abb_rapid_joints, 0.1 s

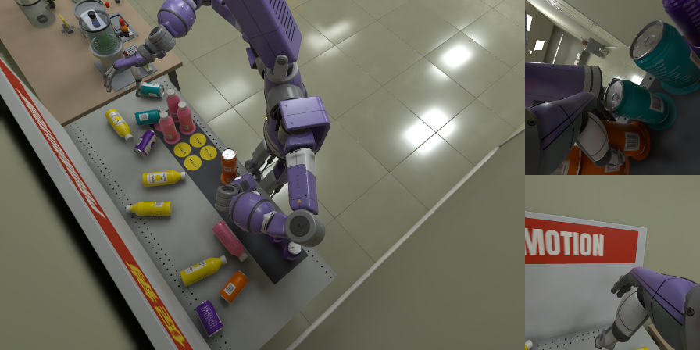R joints 117 59 -105 116 43 -38 99, 541 -115 306, 34 54 -77, 93 -11 34, 77, tips 15 1 125, 21 93 125, 4 93 126, -12 93 122. L joints 99 85 -120 129 -62 67 39, 185 219 63, 15 -42 -89, 94 35 -1, 50, tips 14 -13 124, 21 -77 125, 4 -79 126, -13 -74 122. Torso joints 529. Base. Camera 290 693 1214, -15 -40 -90, -97 22 7
T_ROB_R: MoveAbsJ [116.7,58.6,-104.5,116.5,43.3,-37.8,99.2], vmax, fine, tool0;
T_ROB_R: g_MoveTo 77.3;
T_ROB_R: Set_thumb [15.0,0.7,124.7];
T_ROB_R: Set_index [21.4,93.0,125.4];
T_ROB_R: Set_middle [4.0,92.9,125.6];
T_ROB_R: Set_ring [-12.5,93.2,121.7];
T_ROB_L: MoveAbsJ [99.2,85.3,-120.1,129.2,-61.8,67.2,39.5], vmax, fine, tool0;
T_ROB_L: g_MoveTo 50.4;
T_ROB_L: Set_thumb [14.1,-12.7,124.2];
T_ROB_L: Set_index [20.8,-77.4,125.4];
T_ROB_L: Set_middle [4.1,-78.8,125.6];
T_ROB_L: Set_ring [-12.8,-73.8,122.1];
Set_torso [528.9];
Set_base [0.0,0.0,0.0];

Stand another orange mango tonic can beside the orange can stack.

T_ROB_R: MoveAbsJ [116.6,58.6,-104.5,116.5,43.3,-37.8,99.2], vmax, fine, tool0;
T_ROB_R: Set_thumb [15.0,0.8,124.7];
T_ROB_R: Set_index [21.3,93.2,125.4];
T_ROB_R: Set_middle [4.0,93.1,125.6];
T_ROB_R: Set_ring [-12.4,92.9,121.6];
T_ROB_L: MoveAbsJ [99.2,85.6,-120.1,129.3,-61.8,67.0,39.7], vmax, fine, tool0;
T_ROB_L: g_MoveTo 35.3;
T_ROB_L: Set_thumb [13.1,-28.8,122.2];
T_ROB_L: Set_index [20.9,-69.4,124.4];
T_ROB_L: Set_middle [4.1,-73.8,124.6];
T_ROB_L: Set_ring [-12.8,-71.8,122.1];
Set_base [0.1,0.0,0.0];
